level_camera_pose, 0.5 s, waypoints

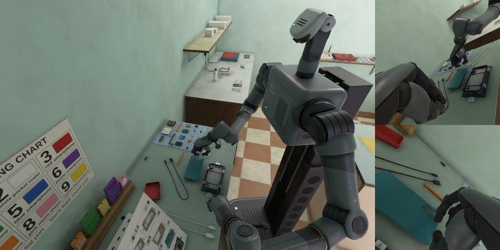R 54 822 804, 0 100 0, -97 0 24, 4, tips 17 31 108, 25 61 109, 6 44 75, -13 40 67. L 99 706 410, -10 90 42, 39 43 -82, 0, tips 16 -41 123, 24 -52 125, 6 -50 124, -13 -52 121. Base. Camera 1687, -2 60 80, 100 3 0
R513705451500600500403500524004t500500500i500500500m500500500r500500500 L525676352490590542539543418000t500500500i500500500m500500500r500500500 B500500500

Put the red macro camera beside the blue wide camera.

R494709476500600500401500489005 Lt500498499i500502500m500501500
